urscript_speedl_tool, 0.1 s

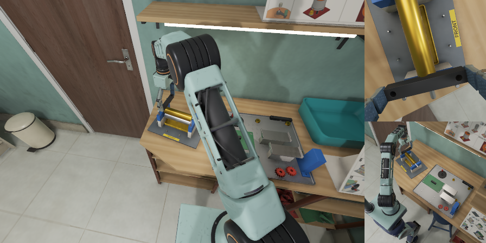R -81 561 607, 1 100 0, -41 1 -91, 123. Base. Camera 737, 0 77 64, 100 0 0

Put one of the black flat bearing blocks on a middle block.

speedl(in_tool([-0.023, -0.001, 0.001, 0.00, 0.00, 0.00]), a=5)
rq_move(47)
set_base([0.000, 0.000, 0.00])
